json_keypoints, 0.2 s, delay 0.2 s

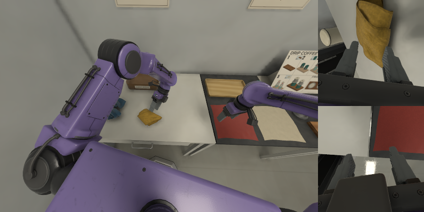R 461 -251 959, -1 0 -100, 50 -87 0, 64. L 439 151 888, -53 26 -81, 72 -35 -59, 45. Base. Head 17 58. Camera 116 20 1475, 51 15 -85, 29 -96 0
{"right": {"points": [461.2, -251.2, 1079.5, 439.4, -214.7, 959.6, 481.7, -287.8, 959.4]}, "left": {"points": [502.6, 120.1, 984.7, 462.1, 140.0, 868.9, 415.4, 162.7, 907.2]}, "base": [0.0, 0.0, 0.000], "head": [0.296, 1.013]}

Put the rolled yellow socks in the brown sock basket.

{"right": {"points": [460.9, -251.0, 1079.7, 439.2, -214.5, 959.8, 481.5, -287.6, 959.6]}, "left": {"points": [406.1, 183.9, 1030.4, 452.4, 161.2, 911.0, 362.4, 205.3, 909.8]}, "head": [0.295, 1.013]}
